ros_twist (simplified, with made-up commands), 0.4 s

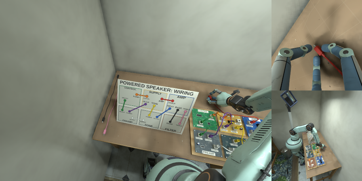R 549 -236 24, 60 22 -77, -72 -26 -64, 27, tips 0 -21 146, 19 11 146, -19 11 147. Base. Camera 37 224 754, 53 11 -84, 20 -98 0

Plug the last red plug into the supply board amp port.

twist: {linear: {x: 0.006, y: 0.001, z: -0.013}, angular: {x: 0.00, y: 0.00, z: 0.00}}
gripper: {position: 0.026}
thumb: {thumb_x: 0.000, thumb_y: 0.000, thumb_z: 0.000}
index: {index_x: 0.001, index_y: 0.001, index_z: 0.003}
middle: {middle_x: 0.000, middle_y: 0.000, middle_z: 0.000}
cmd_vel: {linear: {x: 0.000, y: 0.000}, angular: {z: 0.000}}
